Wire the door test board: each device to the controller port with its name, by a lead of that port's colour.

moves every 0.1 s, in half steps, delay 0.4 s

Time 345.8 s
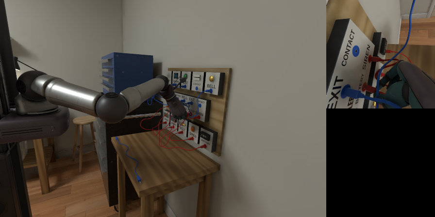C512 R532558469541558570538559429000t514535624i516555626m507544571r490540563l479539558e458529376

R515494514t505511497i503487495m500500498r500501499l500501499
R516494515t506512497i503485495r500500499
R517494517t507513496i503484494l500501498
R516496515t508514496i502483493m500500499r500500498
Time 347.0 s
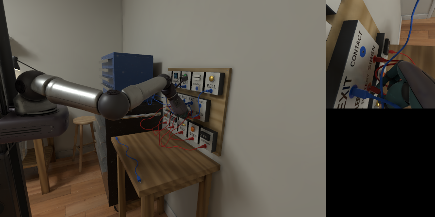C512 R534556470541559570538559429000t505536623i516556626m507544568r490541560l478540555e459528379

R506506498t511509498i502490495m500500502r500500502l500500502
R500508494t510497501i500504499m500501504r500498504l500500503
R495508491t510493502i499509500m500500505r500497504l500499503
R489506491t511493501i499510500r500498504
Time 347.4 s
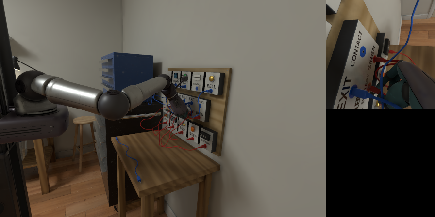C512 R534556470541559570538559429000t505536623i516556626m507544566r490542559l479540554e459528379

R482504492t507494501i499509500m499500502r500500502l500500502e494510487
R479500491t502498500i499506500m499500502r500500502l500500502e495512491
Rt499500500r500501501e497510497
Rr500501501
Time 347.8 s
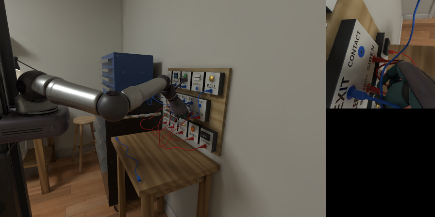C512 R534558470541558570539559429008t514530624i515563625m507544571r490539563l479540557e458529377

Ri499500500m500499501l500499501
hold
Ri500499500
Ri500498500m500500501
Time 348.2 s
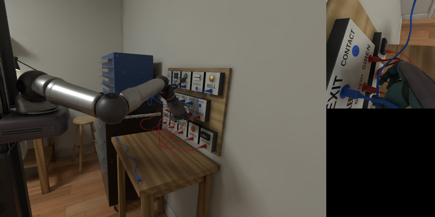C512 R531558469541558570539559429013t516528624i515568625m506544573r490540565l478540559e458530375

R497498500t499504500i500496500
R496496501500502500500i500496500
R494496502t500504500i501495500
R494496502t500504500i501495500
R496496501t500504500i500495500
Rt500504500i500495500
Rt500504500i500495500
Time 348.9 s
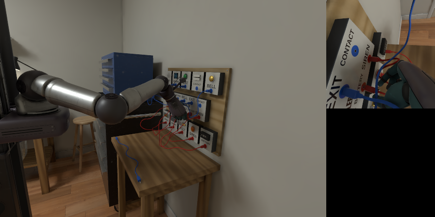C512 R531558469541558570539559429007t515532624i515564625m506543574r490540566l478539559e458530376

Rt500504500i501495500
Rt500504500i501495500
Rt500505498i501494498m500500499
Rt502517494i503482493m500500497r500500498l501501498
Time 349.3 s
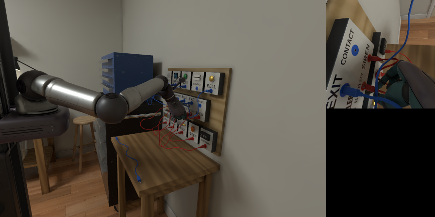C512 R531558469542558570538559429000t515536624i516558626m506544575r490540566l478539559e458530376

Rt503528488i505472486r500500497
Rt503531486i506469484m500500497l501501497
R500498500t503527488i505472487m500500497r500500497
R502496499t503529486i506469484m500500497r500500497l500500498
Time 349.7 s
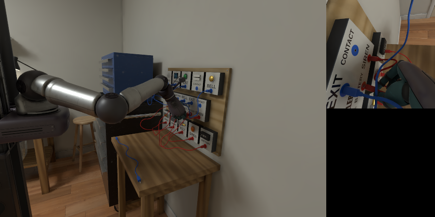C512 R531558469542558570538559429000t515538625i516555626m506544574r490540566l478539559e458530376

Rt504532483i507467481m500500497l500500498
R502496499t504533483i507466481m500500497r499500497l500500498
Rm500500497l500501498
Ri507467481m500500497r500501497l500501498
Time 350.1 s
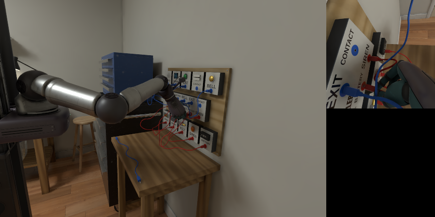C512 R531558469542558570538559428000t515539624i516554626m506544570r491540562l479540556e458530376

hold
Rm500500497r500501498l500501498
R503498503t505536481i508465479m500501498
R507498505t505537480i508464478r499501499l500501498
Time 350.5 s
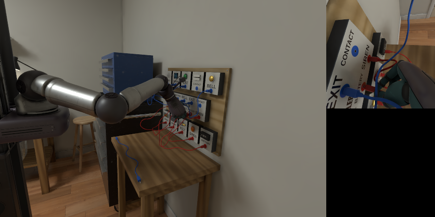C512 R531557468542558570538559428000t515539624i516553626m506544567r490540559l479540554e458530376

R511498507m500501499
R513496510r500501499
R513494512
R514494517
R513494518
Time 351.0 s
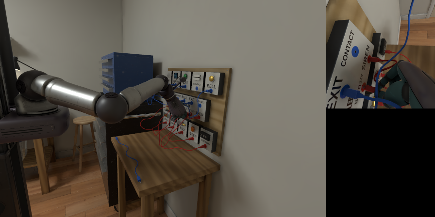C512 R531558468542558570538558428000t513540624i516553626m506545563r490542556l478542551e458529376

Rt507534482i507465480r500501500
Rt506529486i506470484l500500501
Rt506525489i505475488m500500501r500500501
Rt505520492i504480491m500499502r500499502l501499502
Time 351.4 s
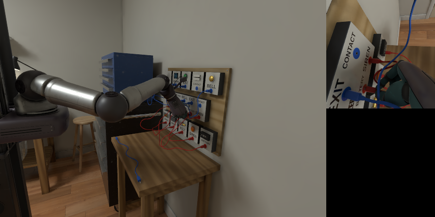C512 R532557468542559569537558428000t512540624i516553626m506545563r490542556l478542551e458529377

Rt504514495i503485494m500499503r500499502l501499502
Rt504508498i502491497m500499504r500499503l501499503
hold
Ri501491497m500500504r500499503l500499503
Rr500499503
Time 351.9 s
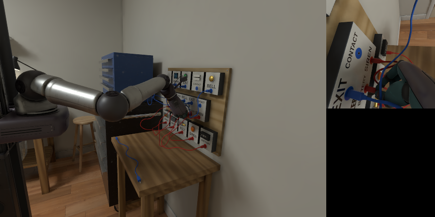C512 R533557469542559569537558428000t512540624i516553626m506544565r490542558l478541552e458529377

hold
R505500512m500500501
R501500504500500500500t503502499i501497499m500500502r500500502l501500501
R493496498t502494499i499506499m500500504l501499502
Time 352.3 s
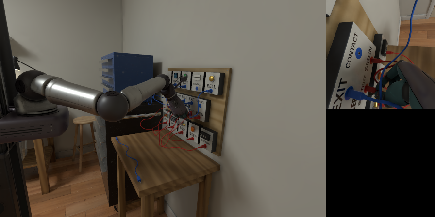C512 R533557469542559569538558428000t513539625i516554626m506544569r490541562l478540556e458528377

R482492492500502500500t502490500i499510499m500500504r500500502l501499503
R464486483499504498500t502490500i499511499m500500502r500500502l500500502
R443476470497510497500m500500501l500500502
R422466461493518495500i499503500r500500501e489488465
R410460456490528495500e493480477
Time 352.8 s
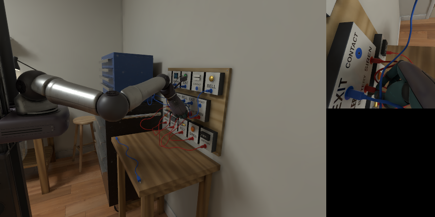C512 R532556469542559569537558428001t514535624i516558625m506544573r490541564l479539558e458528377

R404462456488536495500e499476493
R403468457485542495500t499500500e504458502
R405480457482546494500e509432511
R411494455482546494500e507414515
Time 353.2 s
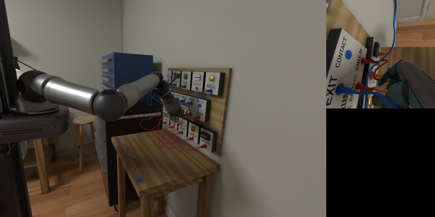C512 R522552463549560564532556423011t515529624i515565625m506544574r490540566l479539560e457526371

R417510452480548496500e507404523
R424522452480548498500e506410532
R430534449482548500500e504418536
R435544448480546501500e504428541
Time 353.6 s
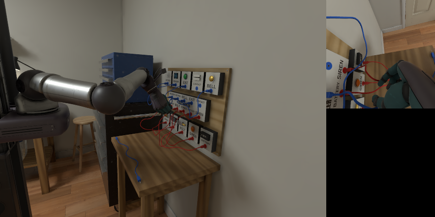C512 R508548456564563545514548413011t515528624i515565625m506544574r490540566l479539560e457517372

R440552446480546501500e504438544
R446556443481546503500e502444546
R451560442483548504500e502452546
R455564441483548504500e503462550
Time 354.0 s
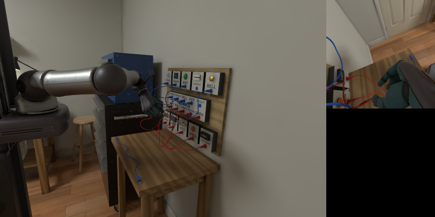C512 R496554447573566521491539408011t515528624i515565625m506544574r490540566l479539560e458504376

R458568441482548507500e505472551
R462570440482546507500e505478551
R464572439484546509500e503482550
R466572439485546510500e503486547
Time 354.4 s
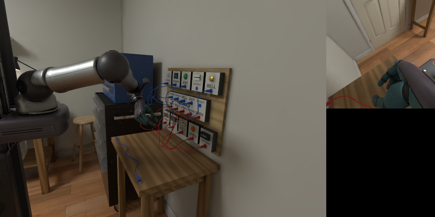C512 R488563437574568495467529410011t515528624i515565625m506544574r490540566l479539560e458495384

R469574439485548510500e505494549
R473574441486548512500e506502547
R476576441486546512500e508510549
R483576443488544513500e508518546
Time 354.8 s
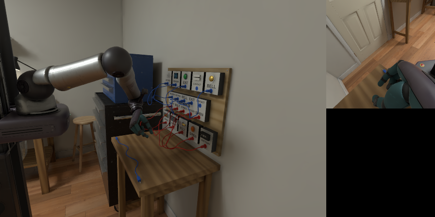C512 R482576427566569470444519419011t515528624i515565625m506544574r490540566l479539560e459492392

R489574444488542513500e510534531
R495574449492538512500
R499570453493530511500
R503560461495520507500
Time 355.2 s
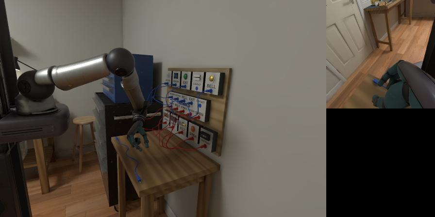C512 R478588417551569449424509436011t515528624i515565625m506544574r490540566l479539560e460493399

R504548471498512504500
R503528482
R501514492
hold
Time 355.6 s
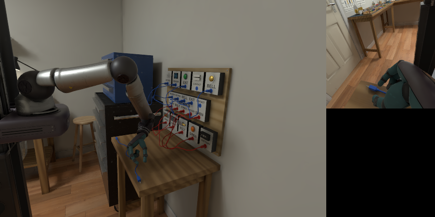C512 R477600408536569438413501451011t515528624i515565625m506544574r490540566l479539560e462501401

R499500498500500500500
hold
R499500498
R494506484500506500500
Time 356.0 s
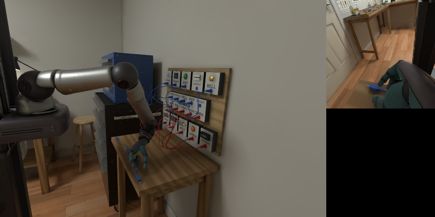C512 R477603406534570437412500453011t515528624i515565625m506544574r490540566l479539560e463504400

R490514464500516500500
R488522458500518500500
R493528467
R497528484
R499524493
R497516497
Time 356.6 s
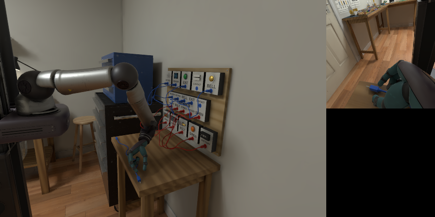C512 R476605403531570435410500457011t515528624i515565625m506544574r490540566l479539560e463505397

R499508498
hold
hold
Rt499502500i500499500
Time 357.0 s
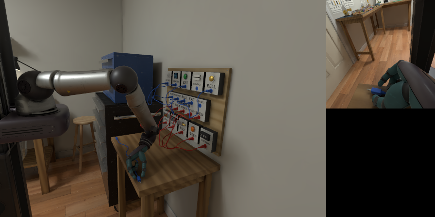C512 R476609400528570434408500460011t515528624i515565625m506544574r490540566l479539560e463509397

Rt499504500i500496500
hold
Rt499504500
Rt499504500i501496500
Rt499504500
Rt499505500i501496501
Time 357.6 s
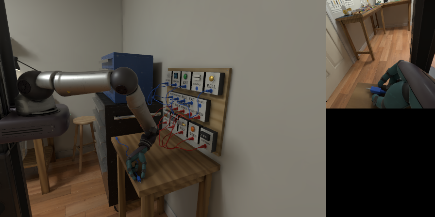C512 R476610400529569434408500460008t516530624i515563625m506544574r490540566l479539560e463509397

Rt498505500i500496501
Rt499502499i500499499
Rt499510496i501492496m500500499r500500499l500500499
Rt500517493i502485493m500500497r500500497l500500497
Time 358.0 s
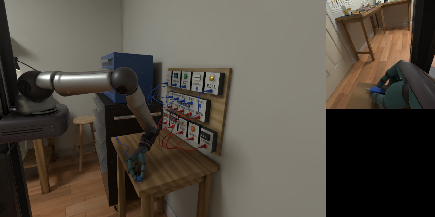C512 R476610400529569434408500460003t517533625i516559625m506544574r490540566l479539560e463509397

Rt500521492i503482492l501500497
Rt500514495i503486495m500500497r500500497
R499484498500498500500t500510497i502490497m500500497r500500497l501501497
R500462500500496500500t499508498i501492498m500500497
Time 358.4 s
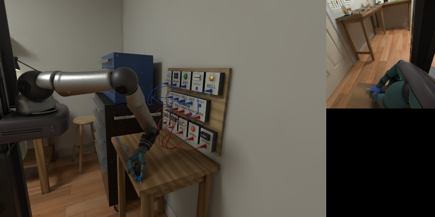C512 R476610400529569434408500460001t517535624i516558625m506544574r490540565l479539559e463509397

R504434507502486499500m500500497r500500497
R507412515502476499500t500508498i501491497m500500497r499500497l500500498e488428495
R511402522502466499500m500500497l500500498
R516400528502458499500
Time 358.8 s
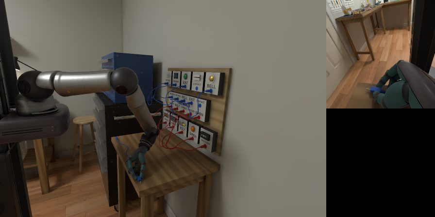C512 R476609400529570434408500460000t516536624i517558625m506544570r491540561l479540556e463507396

R520404533503452497500t501509497i501492497m500500497r500501498l500501498
R523406536503450497500
R527410538503450497500
R528412539503450497500m500501498r500501499l500501499
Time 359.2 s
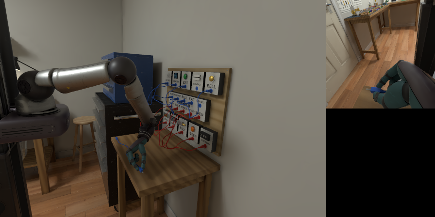C512 R477597402536570438413501450001t515535624i516558625m506544567r490540559l479540553e461498396

R531412539503450497500e465426499
R534412540504448499500
R537412540504448499500r500502499
R538414541503448500500
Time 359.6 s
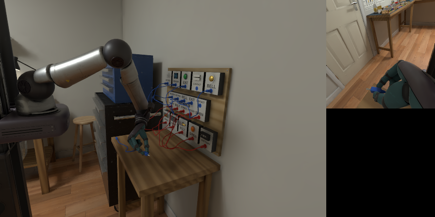C512 R483581409554571454432503427001t516536624i516558625m506544564r490541557l478541552e455480397

R541414544503450500500
R543416545503450500500
R548418543504450499500
R552420542504448499500t502509497e450450469
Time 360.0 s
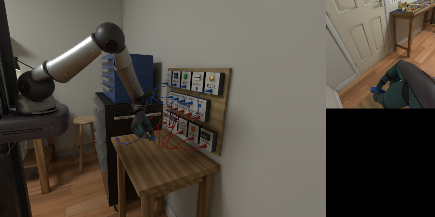C512 R489566416565571473456506410001t516536624i516558625m506545563r490543556l478542551e448468396

R556422541504448502500e454458465
R560426543504448502500t502510497i502490497
R570430542504448502500t501512496i502488495
R580436542504448502500t501514496i502486495
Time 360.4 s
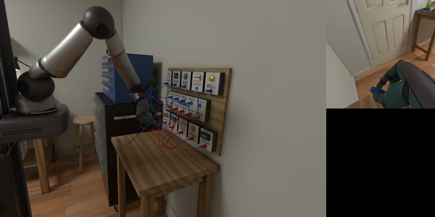C512 R497553425570571493482508402001t516536624i516558625m506545563r490543555l478542551e440458393

R596442539504450502500t501516495i502484494
R611450537504450502500t501518493i503482493
R620464542504454502500t502519493i504481492e525532476
R620482548503458500500e544548486
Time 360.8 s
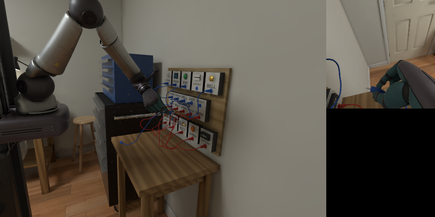C512 R507542432567572515511510401001t517536624i516558625m506545563r490543555l478542551e434453388

R602502558503468500500
R577518563502478499500i500480491
R551526559
R530526551502494499500
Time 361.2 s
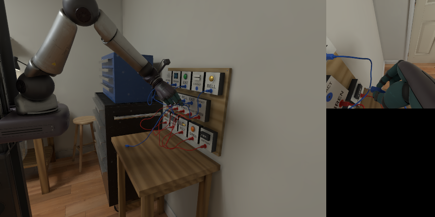C512 R525534440560573533537512408000t517537624i518558625m506545563r490543555l478542551e437457384

R514518535t506518493
R506510519t508512496i493488495
Rt507507498i492493497
hold
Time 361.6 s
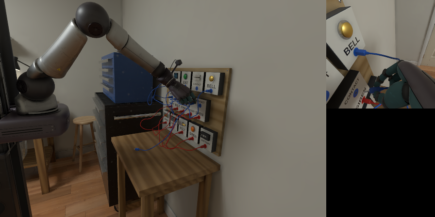C512 R537537450555573541548512413000t514537624i525556625m506545563r490543555l478542551e444464388

Ri499492497
Rt501509497i501493497
hold
Rt499508497
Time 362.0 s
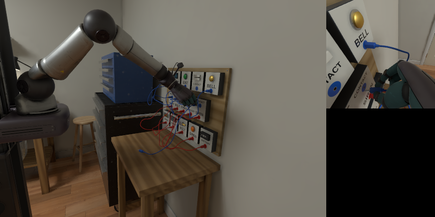C512 R539539453555572542549513414001t517536624i518557625m506545563r490543555l478542551e446466389

hold
hold
hold
hold
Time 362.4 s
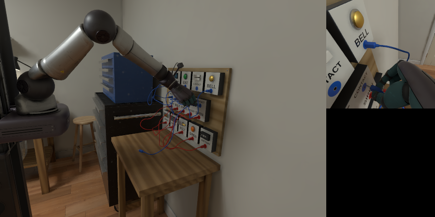C512 R539539453555572542549513414001t519536624i516558625m506545562r490543555l478542551e446466390

R499500498500492500500
R502500499500484500500
R503500497500478500500
R505500496500476500500
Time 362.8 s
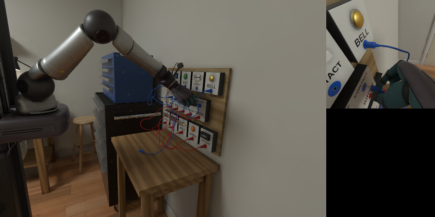C512 R539539453555572542549513414001t518536624i516558625m506545562r490543555l478542551e446466390

R504504499
R506506500502490499500t498508498i501491498
R507508502
R508506503
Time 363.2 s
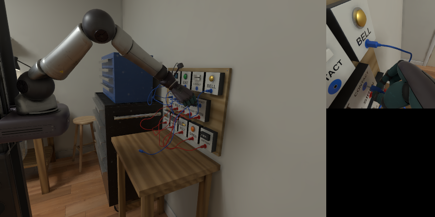C512 R539539453551572546555513418001t518536624i516558625m506545562r490543555l478542551e445466386

R508504503
R508500503
R505498503
Rt504509497i502490496
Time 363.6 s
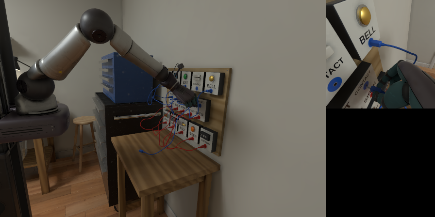C512 R540540453549572549560513421001t516536624i516558625m506545562r490543555l478542551e446467385

Rt505511496i502488495
Rt505513496i502486495
R500498500t505516495i502485494
Rt505518494i503483493
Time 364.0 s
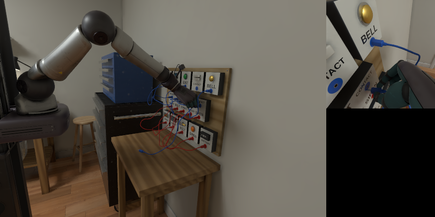C512 R542540454549572549561513421001t514536624i516558626m506545562r490543555l478542551e446468386

R496498498
R489498493t506516495i503484494
R485498492502508499500t506515495i503485494
R484496493505520493500t504512496i502488496
